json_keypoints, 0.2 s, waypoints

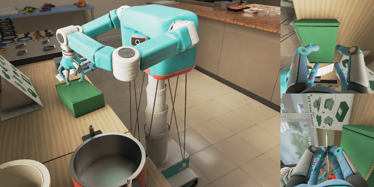R 429 -109 158, 99 10 -10, -14 70 -70, 1, tips 0 -8 121, 6 0 123, 0 6 123, -7 0 122. L 482 31 176, 4 -26 -96, 62 77 -18, 60, tips 0 37 123, 36 0 124, 0 -37 123, -37 0 123. Base. Camera 650 982 607, -41 -76 -50, -87 50 -4
{"right": {"points": [310.6, -121.1, 170.2, 430.8, -116.5, 165.6, 427.9, -102.0, 151.2], "thumb": [0.0, -7.6, 121.2], "index": [5.5, 0.0, 123.5], "middle": [0.0, 6.4, 122.7], "ring": [-7.0, 0.0, 122.1]}, "left": {"points": [477.2, 61.9, 291.4, 506.9, 61.5, 168.4, 457.1, -0.1, 182.8], "thumb": [0.0, 36.8, 123.0], "index": [36.4, 0.0, 123.7], "middle": [0.0, -37.1, 123.1], "ring": [-37.3, 0.0, 123.0]}, "base": [0.0, 0.0, 0.000]}

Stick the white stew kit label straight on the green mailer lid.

{"right": {"points": [300.4, -82.5, 164.8, 420.7, -80.6, 158.8, 418.1, -66.6, 144.8], "thumb": [0.0, -2.2, 118.1], "index": [-10.6, 0.0, 113.4], "middle": [0.0, -6.9, 114.5], "ring": [5.2, 0.0, 115.0]}, "left": {"points": [477.5, 61.5, 291.7, 506.9, 60.8, 168.8, 457.7, -0.1, 183.1], "thumb": [0.0, 35.3, 122.5], "index": [36.3, 0.0, 123.7], "middle": [0.0, -37.0, 123.2], "ring": [-37.2, 0.0, 123.0]}}
